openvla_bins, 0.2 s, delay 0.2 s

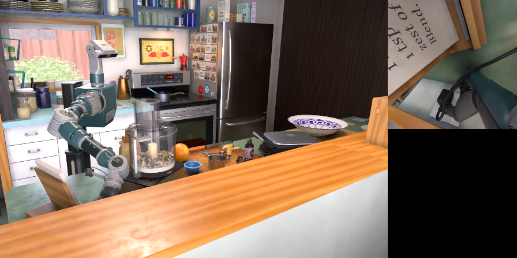R -319 288 944, -16 26 -95, -3 96 27, 20, tips 17 22 124, 15 71 125, 6 45 62, -10 43 56, -22 42 51. Base. Camera 612, 1 -96 -27

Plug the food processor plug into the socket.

128 128 128 128 128 128 15 128 128 128 128 128 128 128 128 128 128 128 128 128 128 128 128 128 128
